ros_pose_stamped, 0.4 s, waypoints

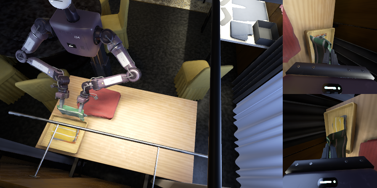R 493 -83 1057, 74 -3 -67, -67 1 -74, 3. L 496 70 1057, 73 -18 -66, 67 -1 74, 4. Base. Camera 861 571 2265, -45 -5 -89, -20 98 4
right_pose: {position: {x: 0.4935, y: -0.0828, z: 1.0567}, orientation: {x: -0.639, y: 0.653, z: -0.295, w: 0.280}}
right_gripper: {position: 0.0035}
left_pose: {position: {x: 0.4956, y: 0.0699, z: 1.0569}, orientation: {x: 0.673, y: 0.614, z: 0.229, w: 0.343}}
left_gripper: {position: 0.0036}
base: {forward: 0.0000, left: 0.0000, turn_left: 0.000}

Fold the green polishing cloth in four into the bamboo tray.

right_pose: {position: {x: 0.4931, y: -0.0822, z: 1.0570}, orientation: {x: -0.638, y: 0.653, z: -0.297, w: 0.280}}
right_gripper: {position: 0.0046}
left_pose: {position: {x: 0.4952, y: 0.0709, z: 1.0571}, orientation: {x: 0.672, y: 0.614, z: 0.228, w: 0.344}}
left_gripper: {position: 0.0052}
base: {forward: 0.0031, left: -0.0494, turn_left: 0.000}
